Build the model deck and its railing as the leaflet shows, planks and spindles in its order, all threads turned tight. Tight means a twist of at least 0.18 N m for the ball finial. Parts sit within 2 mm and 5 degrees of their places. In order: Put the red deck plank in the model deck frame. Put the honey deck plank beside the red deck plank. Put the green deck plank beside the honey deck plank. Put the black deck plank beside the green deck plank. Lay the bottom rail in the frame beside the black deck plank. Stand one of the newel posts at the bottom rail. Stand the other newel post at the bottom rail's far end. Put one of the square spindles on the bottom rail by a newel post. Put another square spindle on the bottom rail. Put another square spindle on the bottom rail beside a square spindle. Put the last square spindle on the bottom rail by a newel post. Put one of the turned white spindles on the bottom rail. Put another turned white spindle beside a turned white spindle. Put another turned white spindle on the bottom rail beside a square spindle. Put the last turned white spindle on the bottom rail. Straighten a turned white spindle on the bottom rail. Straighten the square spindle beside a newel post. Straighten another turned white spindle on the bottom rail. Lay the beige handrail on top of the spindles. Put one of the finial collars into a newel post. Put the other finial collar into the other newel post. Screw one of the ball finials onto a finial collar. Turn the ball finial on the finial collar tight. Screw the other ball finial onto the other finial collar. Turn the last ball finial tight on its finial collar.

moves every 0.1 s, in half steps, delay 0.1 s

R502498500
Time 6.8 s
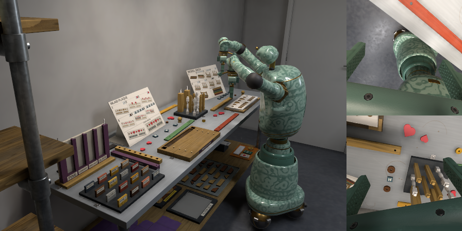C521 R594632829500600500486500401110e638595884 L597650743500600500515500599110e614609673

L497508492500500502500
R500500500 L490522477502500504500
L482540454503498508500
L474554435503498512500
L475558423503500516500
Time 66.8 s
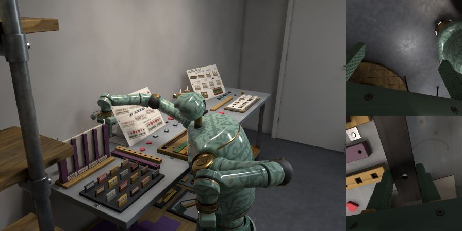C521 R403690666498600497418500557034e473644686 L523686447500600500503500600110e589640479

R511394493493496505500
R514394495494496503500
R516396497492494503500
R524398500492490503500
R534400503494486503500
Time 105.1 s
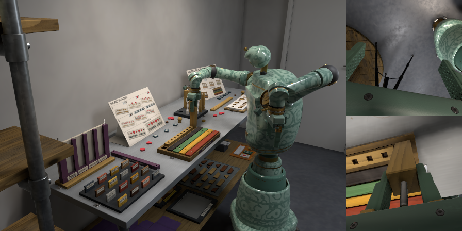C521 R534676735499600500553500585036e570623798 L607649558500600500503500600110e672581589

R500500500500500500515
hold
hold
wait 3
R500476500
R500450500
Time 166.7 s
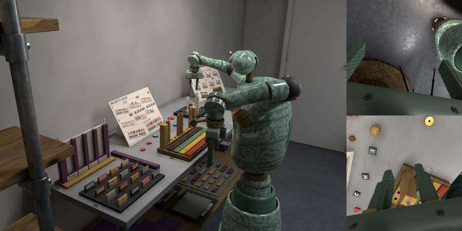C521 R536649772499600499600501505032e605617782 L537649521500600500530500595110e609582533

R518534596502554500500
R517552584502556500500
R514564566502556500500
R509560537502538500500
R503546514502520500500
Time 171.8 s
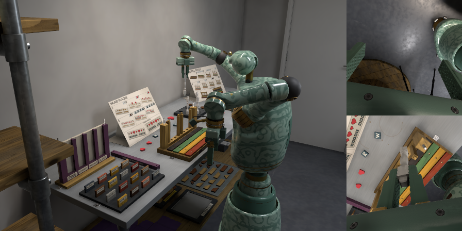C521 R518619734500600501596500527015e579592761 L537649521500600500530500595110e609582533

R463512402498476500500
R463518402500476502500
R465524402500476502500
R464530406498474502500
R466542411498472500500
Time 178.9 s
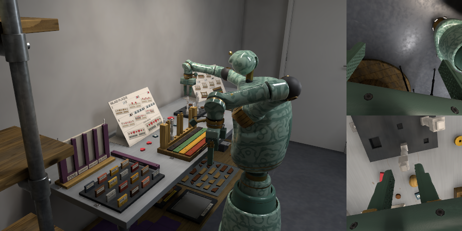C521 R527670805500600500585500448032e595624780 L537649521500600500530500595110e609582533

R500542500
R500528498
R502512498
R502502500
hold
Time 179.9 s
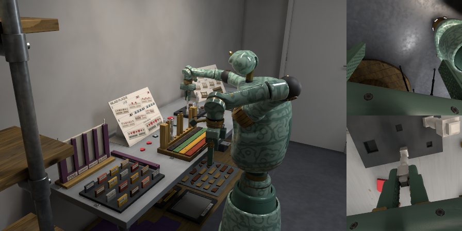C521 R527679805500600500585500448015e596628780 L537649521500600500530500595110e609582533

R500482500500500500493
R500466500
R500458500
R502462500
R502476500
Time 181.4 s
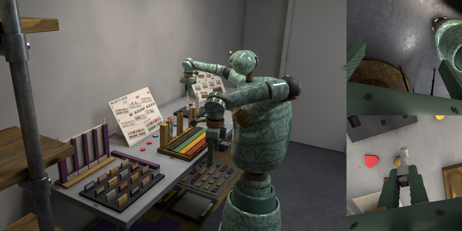C521 R527661782500600499582500442015e598622780 L537649521500600500530500595110e609582533

R483462396496496502500
R475472397498482502500
R467480397500468502500
R461486398502458504500
R457490402501452506500
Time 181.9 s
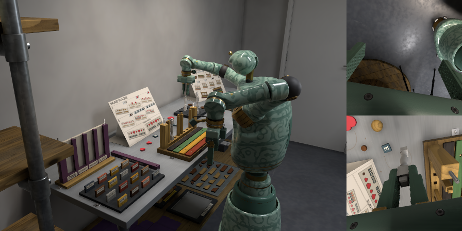C521 R520653754499600499590501456015e589618777 L537649521500600500530500595110e609582533

R455492400502450504500
R455492400504450504500
R455492402504450504500
R455492402504450504500
R455492402504450504500
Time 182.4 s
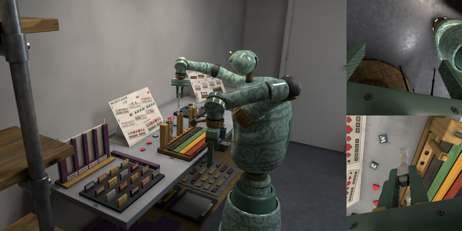C521 R509651727495600501600505503015e572615766 L537649521500600500530500595110e609582533

R455492402503450506500
R455492402504448504500
R459496402506448505500
R471510403506444503500
R486528406504438496500
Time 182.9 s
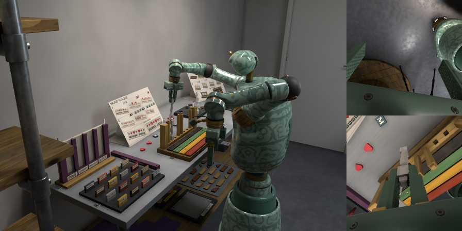C521 R498650699491600502586506550015e556611747 L537649521500600500530500595110e609582533

R511552425503438492500
R533570447499444488500
R535562473497462490500
R523544490499480494500
R510522499
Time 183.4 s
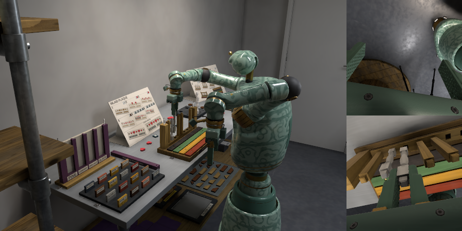C521 R502664684498600501554500584015e550616738 L537649521500600500530500595110e609582533

R504508500500498500500
hold
hold
hold
hold
R500512502
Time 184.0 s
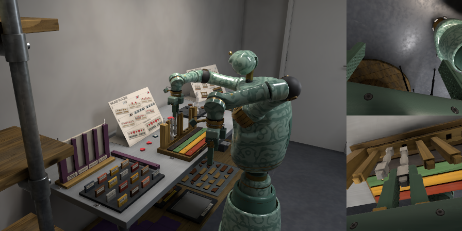C521 R503667684499600501552500585015e550618739 L537649521500600500530500595110e609582533

R500524502498500500500
R500526502
R500520500500500500500
R502518498
R502516498
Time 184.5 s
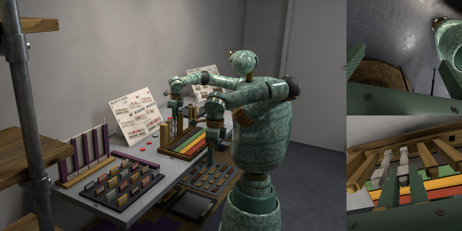C521 R503672684499600500553500585015e550621740 L537649521500600500530500595110e609582533

R502510500
hold
hold
R500500500
R500500500500500500511
hold
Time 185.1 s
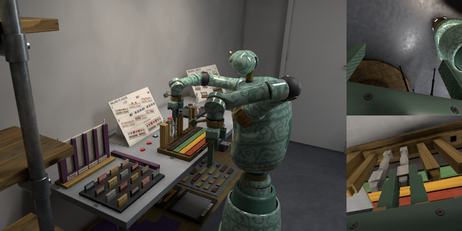C521 R503674684499600500553500585015e550623740 L537649521500600500530500595110e609582533

hold
hold
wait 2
R500480500
R502456502
R503434510
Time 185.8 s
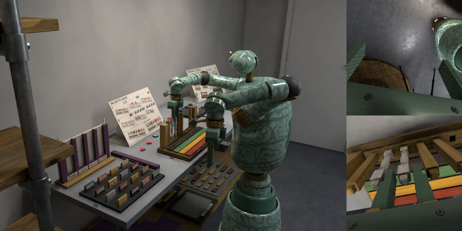C521 R503671684499600500553500585026e550622740 L537649521500600500530500595110e609582533

R506426525500500500506
R515442556
R521466584
R525482599500500498500e546498566
R525490601e550502565
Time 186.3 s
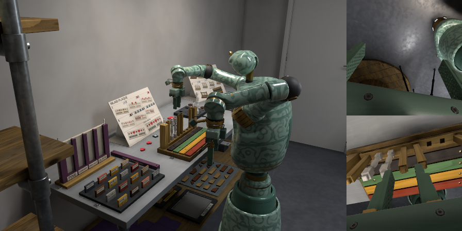C521 R506657698499600500552501585032e556612748 L537649521500600500530500595110e609582533

R525496599
R525496599
R525498601
R525498601
R525500599
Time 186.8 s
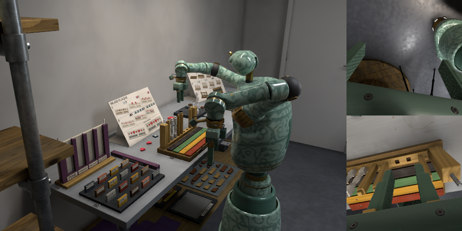C521 R512656726499600500552501585032e571612764 L537649521500600500530500595110e609582533

R525502599
R525504601
R523504598500500498500
R524508594
R522514590
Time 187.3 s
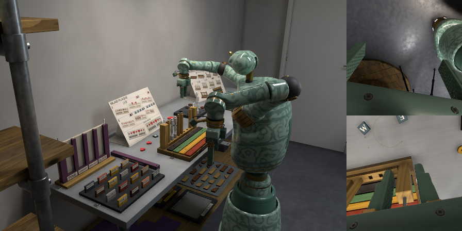C521 R518657753500600499552501585032e585613774 L537649521500600500530500595110e609582533

R516516566
R510518541
R504512518
hold
hold
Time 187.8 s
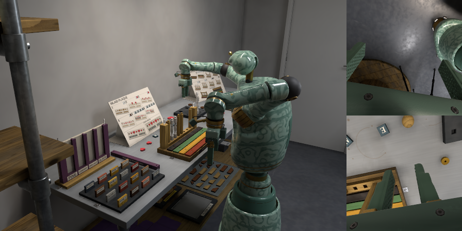C521 R521661766500600500552500585032e592615778 L537649521500600500530500595110e609582533

hold
B499495500
B497487500
B494478501
B492470501
B490464501
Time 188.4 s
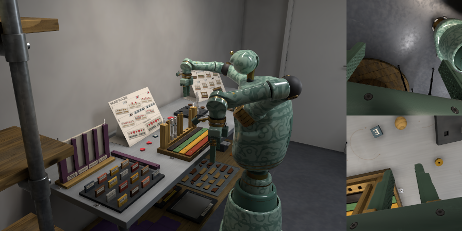C521 R524661772500600500552500585032e595615782 L541649527500600500530500595110e612582538

B489458501
B488454501
B487453501
B488455501
B489456502
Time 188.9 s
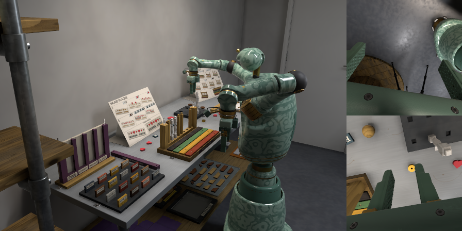C521 R537661793500600500552500585032e607615802 L555648548500600500529500596110e625582558

B490461502
B491467501
B493474500
B495483500
B497492500
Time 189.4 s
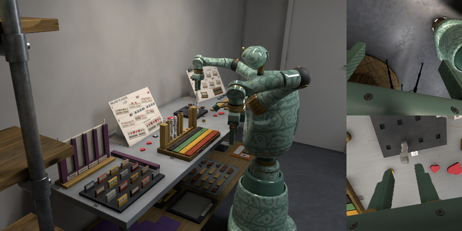C521 R547661809500600500552500586032e617615819 L565648564499600500529500596110e636582576

hold
hold
hold
hold
hold
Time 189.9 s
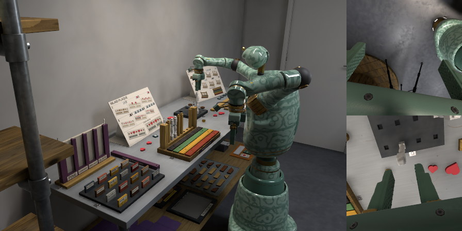C521 R547661809500600500552500586032e618615821 L566649565500600500529500596110e637582577

hold
R501512492
R499524488500502500500
R499528492
R500524496
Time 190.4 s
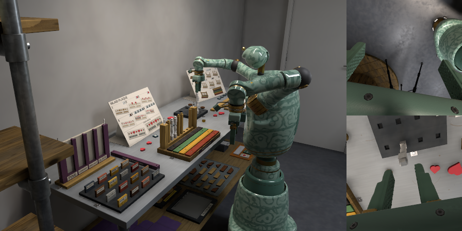C521 R547664808500600500552500585032e618617821 L566649565500600500529500596110e637582577

R502514498
hold
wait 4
R502500502
hold
hold
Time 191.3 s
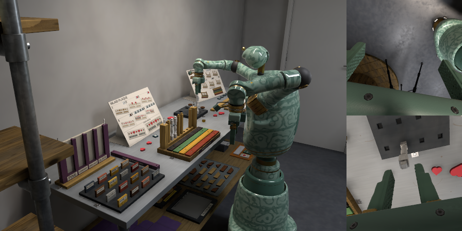C521 R547667808500600500552500585032e618618822 L566649565500600500529500596110e637582577

hold
R500512498500502500500
R498528498
R500542498
R500548498
